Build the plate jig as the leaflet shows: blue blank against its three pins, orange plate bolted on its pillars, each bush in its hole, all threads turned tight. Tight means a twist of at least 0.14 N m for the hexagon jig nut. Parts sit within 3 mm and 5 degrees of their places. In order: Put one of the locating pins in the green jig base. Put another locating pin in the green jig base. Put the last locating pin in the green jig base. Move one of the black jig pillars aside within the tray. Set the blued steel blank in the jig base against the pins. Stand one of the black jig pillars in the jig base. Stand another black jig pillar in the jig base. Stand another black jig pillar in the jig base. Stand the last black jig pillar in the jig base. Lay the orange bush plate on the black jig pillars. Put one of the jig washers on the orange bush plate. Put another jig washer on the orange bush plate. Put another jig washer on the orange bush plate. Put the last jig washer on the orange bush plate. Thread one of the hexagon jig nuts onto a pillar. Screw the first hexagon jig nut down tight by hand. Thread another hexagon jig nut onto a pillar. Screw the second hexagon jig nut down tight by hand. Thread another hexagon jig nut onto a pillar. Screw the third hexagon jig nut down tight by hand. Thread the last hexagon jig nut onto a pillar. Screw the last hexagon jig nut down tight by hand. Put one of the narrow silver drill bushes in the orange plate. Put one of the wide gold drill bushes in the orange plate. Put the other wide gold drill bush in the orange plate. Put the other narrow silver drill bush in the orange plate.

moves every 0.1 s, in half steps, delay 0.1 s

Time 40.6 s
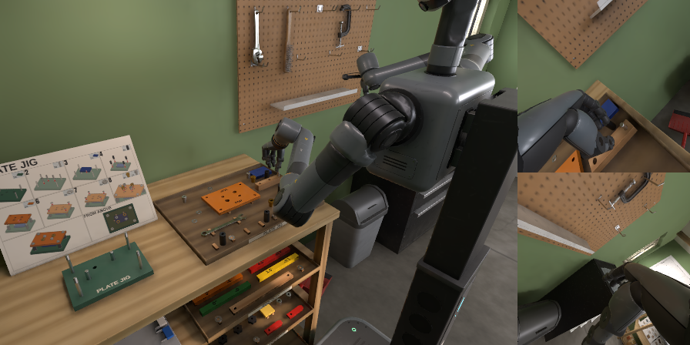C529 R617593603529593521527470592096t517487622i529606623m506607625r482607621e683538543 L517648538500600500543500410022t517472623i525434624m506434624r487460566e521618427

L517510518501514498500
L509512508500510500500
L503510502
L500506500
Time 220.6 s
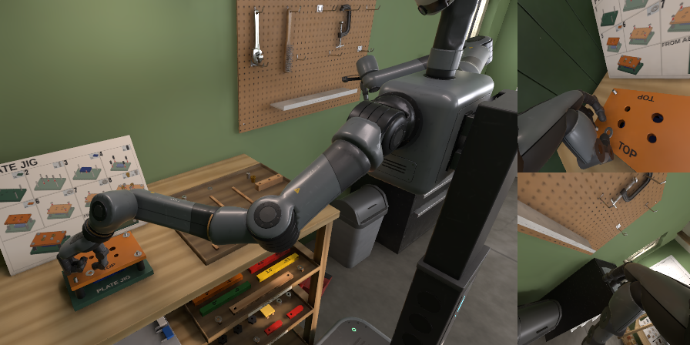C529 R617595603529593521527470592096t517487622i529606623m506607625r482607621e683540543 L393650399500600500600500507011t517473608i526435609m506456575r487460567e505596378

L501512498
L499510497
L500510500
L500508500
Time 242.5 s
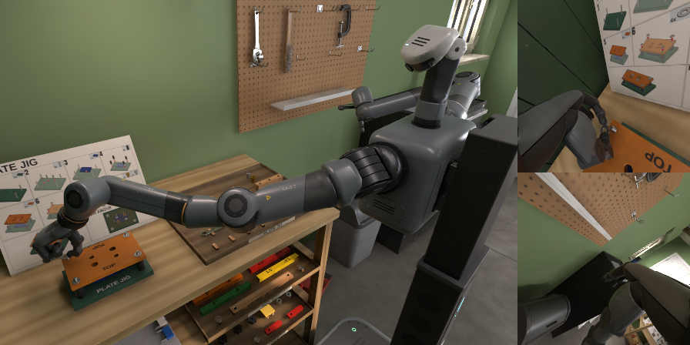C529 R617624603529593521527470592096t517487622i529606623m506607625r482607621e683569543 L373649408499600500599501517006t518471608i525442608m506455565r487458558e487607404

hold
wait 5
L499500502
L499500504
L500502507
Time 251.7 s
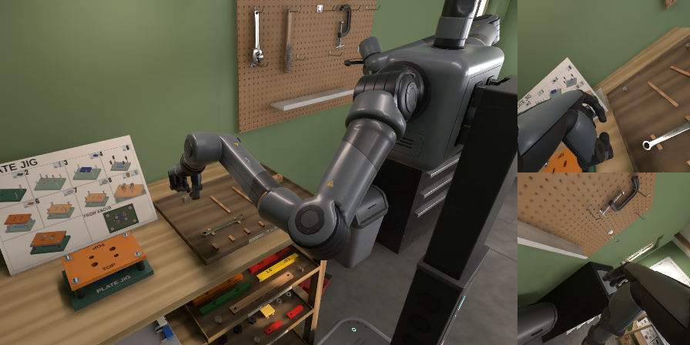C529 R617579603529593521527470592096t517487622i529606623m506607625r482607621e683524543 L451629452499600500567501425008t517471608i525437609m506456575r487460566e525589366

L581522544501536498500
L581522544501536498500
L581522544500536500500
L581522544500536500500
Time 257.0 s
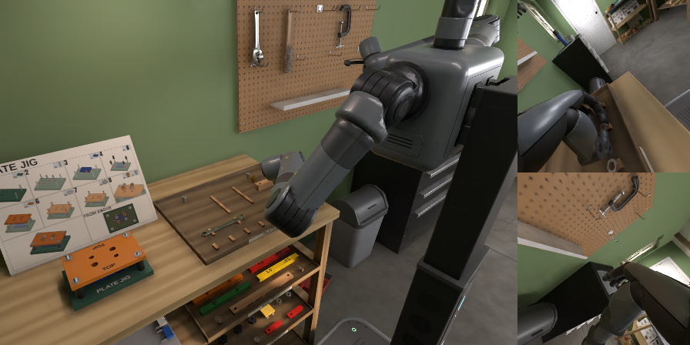C529 R617579603529593521527470592096t517487622i529606623m506607625r482607621e683524543 L533668495500600500429501430002t517467608i525441609m506456575r487460566e515599393

Lt501500498i500502498m500500499r500500499
Lt501498498i500503498m500500497r500500497
Lt501496498i500504498
Li500503499m500500497r500500497
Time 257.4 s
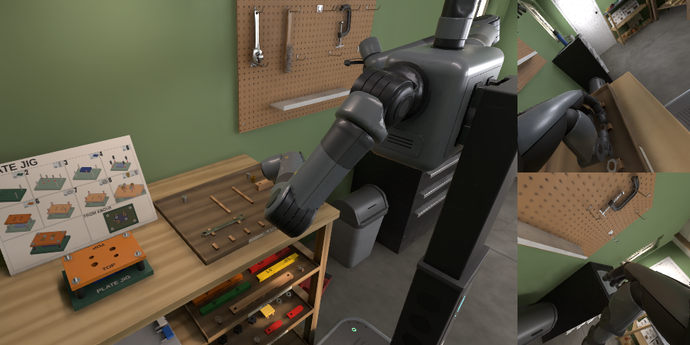C529 R617579603529593521527470592096t517487622i529606623m506607625r482607621e683524543 L533668495500600500429501430002t518468607i525442608m506456573r487460564e515599393

Lm500500497r500500497
Lm500500497r500500497
Li500503499m500500497r500500497
L500496500m500500497r500499498
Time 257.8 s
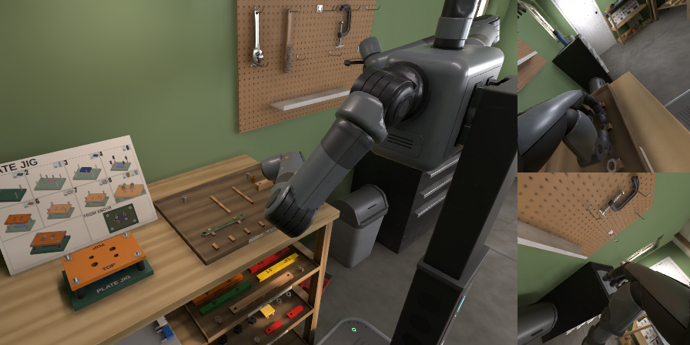C529 R617579603529593521527470592096t517487622i529606623m506607625r482607621e683524543 L533668495500600500429501430001t518467607i525442608m506456569r487460561e515599393

L500488500
L500480500m500499498r500499499
L500476500
L498468499
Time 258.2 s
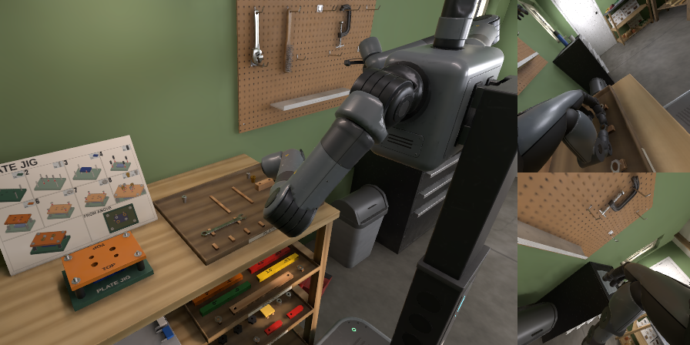C529 R617579603529593521527470592096t517487622i529606623m506607625r482607621e683524543 L533665495500600501429501430002t518467607i525442609m506456566r487458559e514598393

L495458497
L480452487
L465454474500498500500
L446464462500488500500
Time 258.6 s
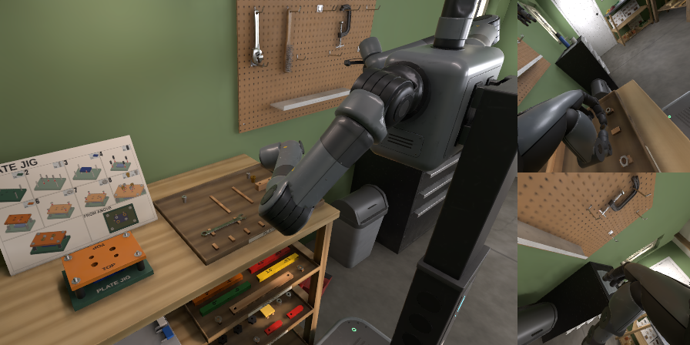C529 R618579603529593521527470592096t517487622i529606623m506607625r482607621e683524543 L530656493500600501429501430002t518467607i525442609m506455566r487458559e512595391

L432474450500474500500
L426484446500466500500
L424490444500464500500
L421494445500464500500
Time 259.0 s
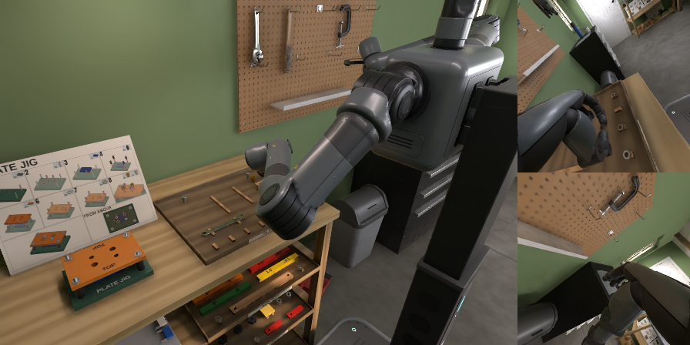C529 R617579603529593521527470592096t517487622i529606623m506607625r482607621e683524543 L515651483500600501444501417002t518467607i525442609m506455566r487458559e511588379

L423494446499464502500e519472450
L423494446497464501500
L423494446500464500500
L421494445500462500500
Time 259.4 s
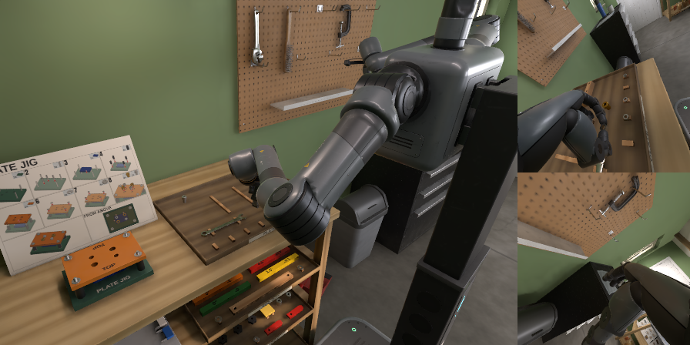C529 R617579603529593521527470592096t517487622i529606623m506607625r482607621e683524543 L498649471500600500468500405002t518467607i525442609m506455566r487458559e514581367

L422496443499462502500t500497500r500499499
L421496445499464502500
L423494446499464502500
L423494446499464502500
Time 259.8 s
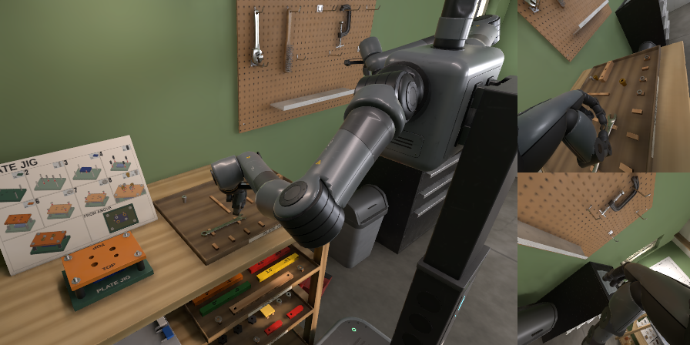C529 R617579603529593521527470592096t517487622i529606623m506607625r482607621e683524543 L482648459500600501496501400002t517467607i525443609m506455566r486457558e518575360

L423494446499464502500
L423494446500464500500
L421494445500462500500
L421494445499462502500
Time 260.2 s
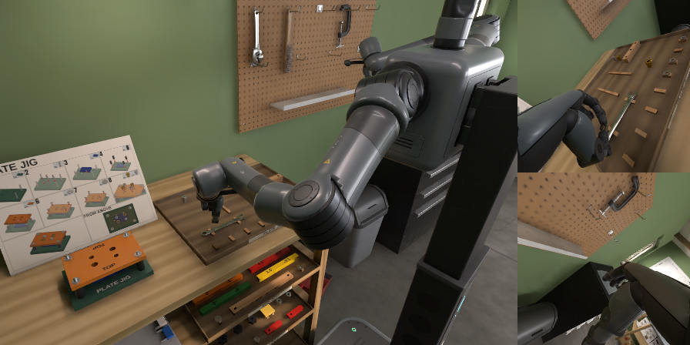C529 R617579603529593521527470592096t517487622i529606623m506607625r482607621e683524543 L465647448500600500523500403002t517467607i525443609m506455566r486457558e521573357

L421494445499464502500
L421494445499464502500
L423494446499462502500
L423494446499462502500
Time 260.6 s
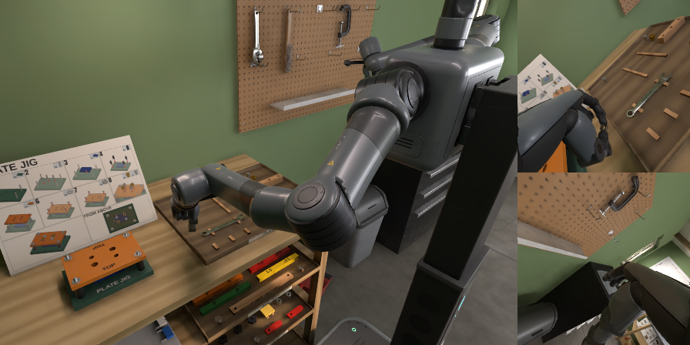C529 R617579603529593521527470592096t517487622i529606623m506607625r482607621e683524543 L447646436499600500549500413002t517467607i525443609m506455566r486457558e522574356

L423494446500464500500
L421492445499464502500
L424494444499464502500
L428496449499462502500
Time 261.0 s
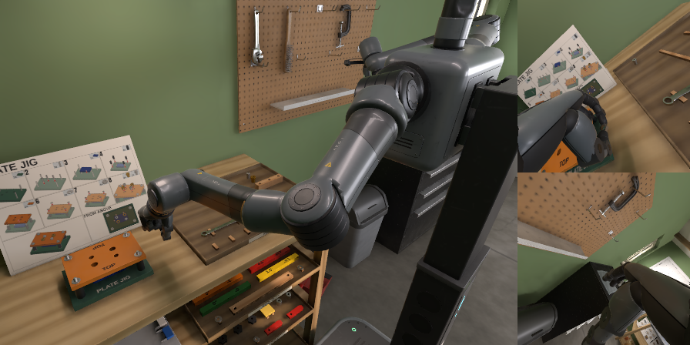C529 R617579603529593521527470592096t517487622i529606623m506607625r482607621e683524543 L431644424500600499571500429002t517467607i525443609m506455566r486457558e520575358

L438500456499462502500
L451504465499462502500
L461506472499464502500
L473510482499474502500
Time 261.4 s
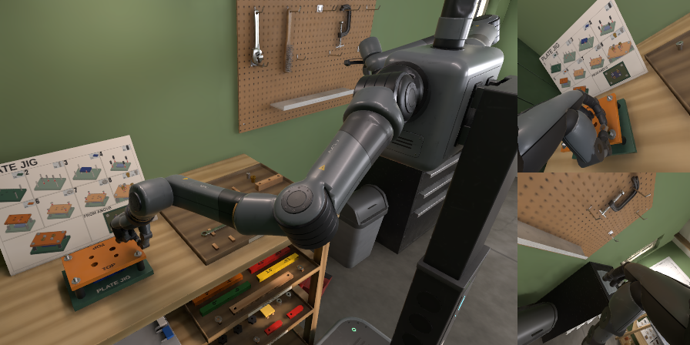C529 R617579603529593521527470592096t517487622i529606623m506607625r482607621e683524543 L418645416500600499587500451002t517467607i525443609m506455566r486457558e518579363

L485516490
L493518496
L498514499
L502508501
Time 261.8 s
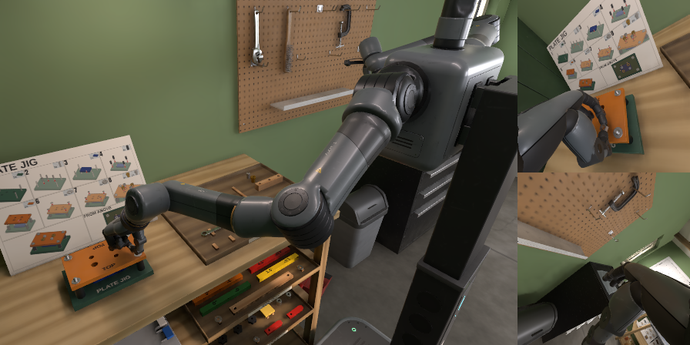C529 R617579603529593521527470592096t517487622i529606623m506607625r482607621e683524543 L415648414500600499591500458002t517467607i525443609m506455566r486457558e517582366

L502504501
L500502500
hold
hold
hold
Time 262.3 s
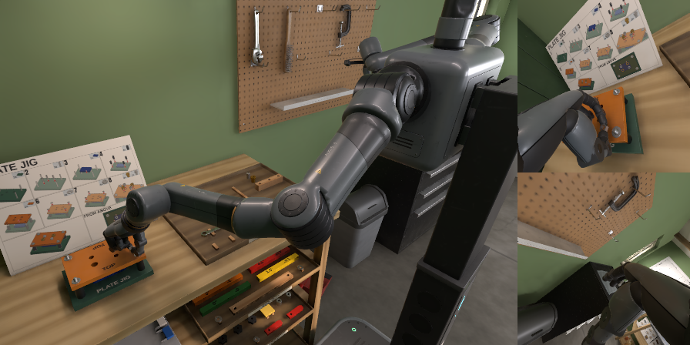C529 R617579603529593521527470592096t517487622i529606623m506607625r482607621e683524543 L415649414499600498591500458002t517467607i525443609m506455566r486457558e517582366

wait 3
L502500501
L503502502
L507504504
L509504504
L509504504
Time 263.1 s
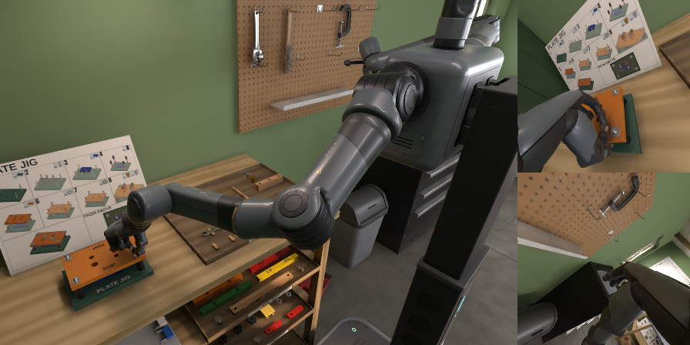C529 R617579603529593521527470592096t517487622i529606623m506607625r482607621e683524543 L416649414499600498591500458002t517467607i525443609m506455566r486457558e517582366

L508504506
L507504507
Lt502496499i500504499
L503502502
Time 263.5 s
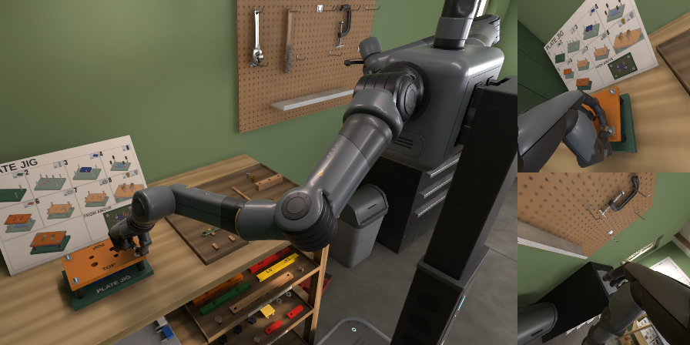C529 R617579603529593521527470592096t517487622i529606623m506607625r482607621e683524543 L418650415499600498591500458002t517467607i525443609m506455566r486457558e518583366

L502504501
L500508500
L500510500
L500510500
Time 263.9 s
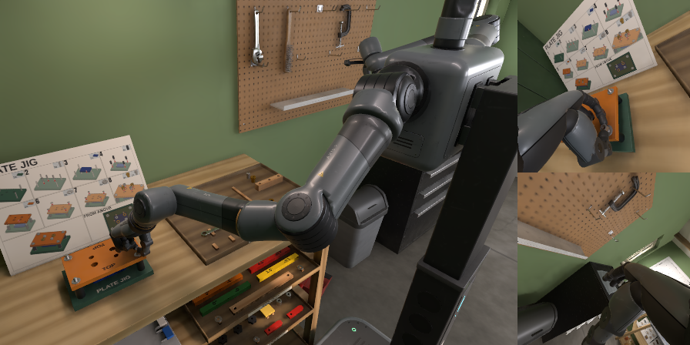C529 R617579603529593521527470592096t517487622i529606623m506607625r482607621e683524543 L418651415499600498591500458002t517467608i525443609m506455566r486457558e518584366

hold
hold
hold
Lt500498499i500502499
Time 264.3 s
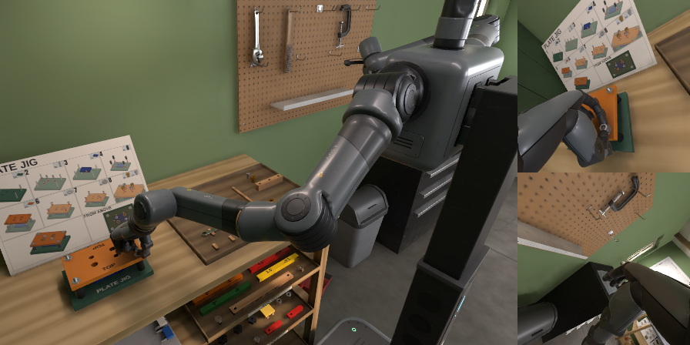C529 R617579603529593521527470592096t517487622i529606623m506607625r482607621e683524543 L418652416499600498591500458002t517467608i525443609m506455566r486457558e518584367

L503500499t500499500i500501500
Lt500501500i500499500
Lt500502500i500499500
Lt500503500i500498500
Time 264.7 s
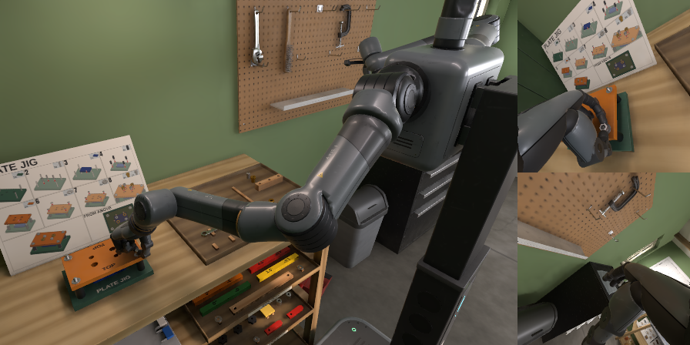C529 R617579603529593521527470592096t517487622i529606623m506607625r482607621e683524543 L418652415499600498591500458002t517467608i525441610m506455566r486457558e519584366

L500500500
Li500499499
Lt501500500
L502498504
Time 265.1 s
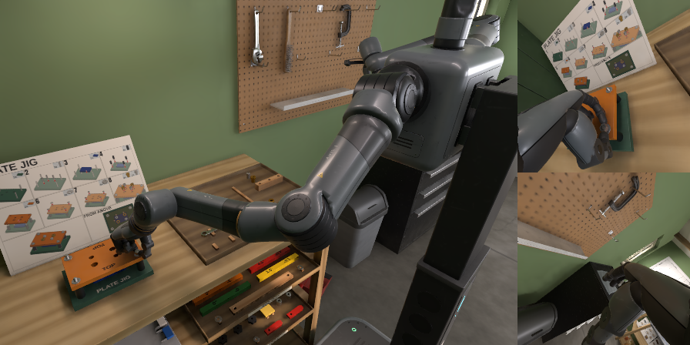C529 R617579603529593521527470592096t517487622i529606623m506607625r482607621e683524543 L418652415499600498591500458006t517470608i525439610m506455566r486457558e519584366

L506492513
L503492517t500499500i500499500m500501503r500501503
L491494511m500500505r500501505
L483498501m500500506r500501505
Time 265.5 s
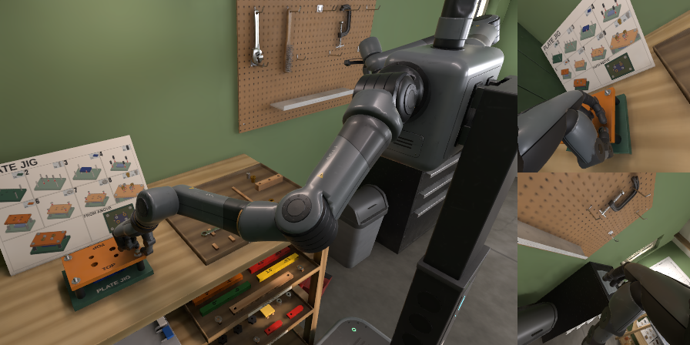C529 R617579603529593521527470592096t517487622i529606623m506607625r482607621e683524543 L419651418499600498591500458006t518469608i525439609m506456566r487458558e519585367

L481500485m500500505r500501505
L486500474
L494500469t498495498
L510502478
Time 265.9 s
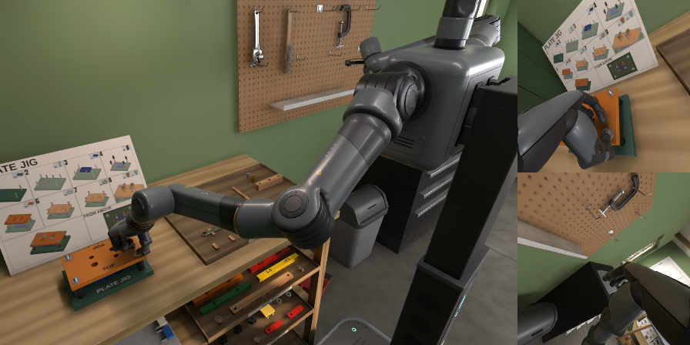C529 R618579603529593521527471592096t517487622i529606623m506607625r482607621e683524543 L416651416499600498591500458008t518471609i525438609m506456573r487459565e517584367

L522500493t500499500m500500501r500500501
L524498507
L523500523
L516502530t500501500i500505498
